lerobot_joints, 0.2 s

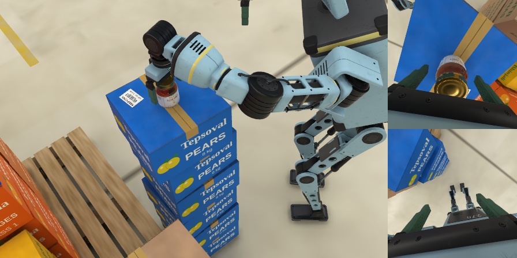R joints 149 3 -76 77 124 -111 85, 364 38 1304, 0 0 -100, 0 -100 0, 110. L joints -40 146 81 62 -73 102 -3, 596 294 1202, 6 -3 -100, 52 85 1, 110. Torso joints 445. Camera 326 1118 2097, 15 -59 -79, -99 -12 -9
{"right_j1.pos": 148.7, "right_j2.pos": 2.8, "right_j3.pos": -75.8, "right_j4.pos": 76.6, "right_j5.pos": 124.4, "right_j6.pos": -110.9, "right_j7.pos": 85.1, "right_grip.pos": 100, "left_j1.pos": -40.1, "left_j2.pos": 145.8, "left_j3.pos": 80.7, "left_j4.pos": 61.9, "left_j5.pos": -72.8, "left_j6.pos": 102.4, "left_j7.pos": -3.3, "left_grip.pos": 100, "t1.pos": 445.2}

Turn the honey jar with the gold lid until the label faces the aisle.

{"right_j1.pos": 148.8, "right_j2.pos": 2.8, "right_j3.pos": -75.8, "right_j4.pos": 76.6, "right_j5.pos": 124.4, "right_j6.pos": -110.9, "right_j7.pos": 85.1, "right_grip.pos": 100, "left_j1.pos": -36.3, "left_j2.pos": 146.2, "left_j3.pos": 81.7, "left_j4.pos": 59.7, "left_j5.pos": -71.8, "left_j6.pos": 104.7, "left_j7.pos": -4.2, "left_grip.pos": 100, "t1.pos": 445.2}
